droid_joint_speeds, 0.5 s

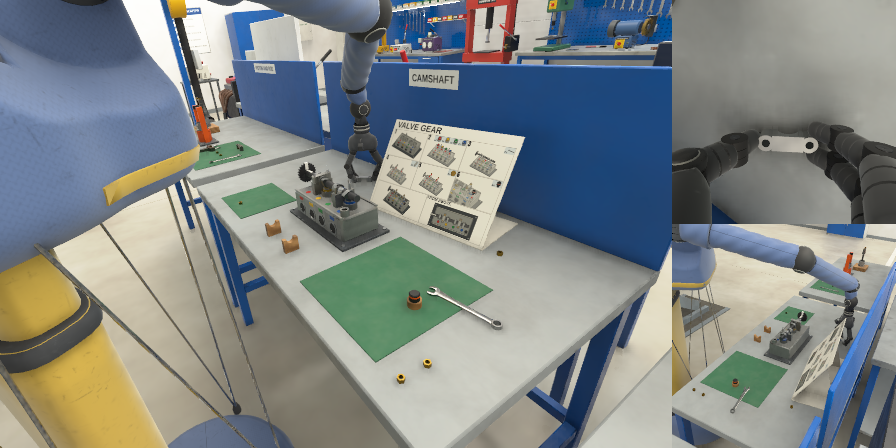R joints 81 9 -118 48 -61 11 29, 963 -96 20, 0 0 -100, -27 96 0, 52, tips 0 -38 176, 15 36 177, -15 37 178. Torso joints 878. Camera -250 -681 539, 75 46 -47, 48 -87 -10

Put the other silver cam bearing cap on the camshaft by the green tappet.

[0.09, 0.11, 0.05, 0.25, -0.05, -0.07, 0.04, 0.76, 0.000, 0.003, 0.001, 0.000, -0.003, 0.000, 0.000, -0.004, 0.000, 0.000]
